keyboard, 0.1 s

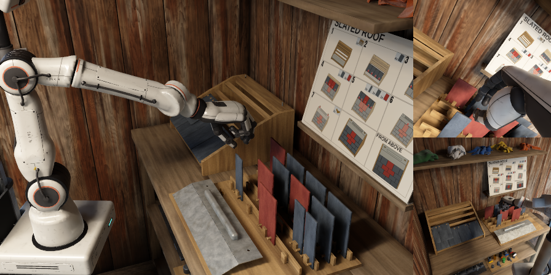R 75 679 1286, 32 94 14, 89 -35 28, 18, tips 21 46 176, 34 86 178, 9 86 178, -14 57 94, -30 56 85. Base. Camera 928, -2 46 89, 100 4 0

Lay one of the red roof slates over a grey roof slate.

> d8 f1 s22 k1 j2
